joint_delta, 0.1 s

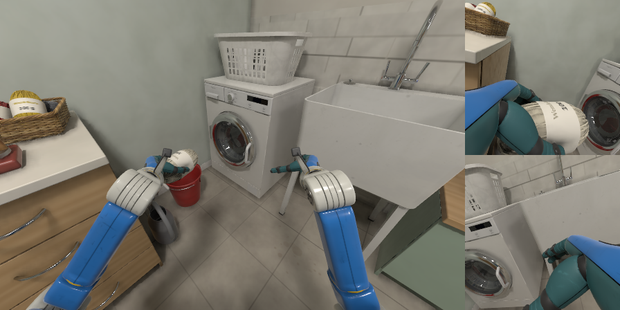R joints 21 14 -7 137 -8 -94 91, 571 -181 748, 71 46 -53, 54 -84 0, 96, tips 15 -12 123, 21 106 124, 4 106 125. L joints 23 31 -14 137 1 -95 108, 568 183 746, 71 -47 -53, -55 -84 0, 58, tips 15 -7 124, 21 -79 125, 4 -79 126. Torso joints 272. Base. Head 0 34. Camera 141 0 1080, 82 0 -57, 0 -100 0

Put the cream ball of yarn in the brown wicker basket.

R504500503501503495498500t500500500i500500500m500500500 L504500503501503495498485t501488500i500506499m501505499 T503 B500500500
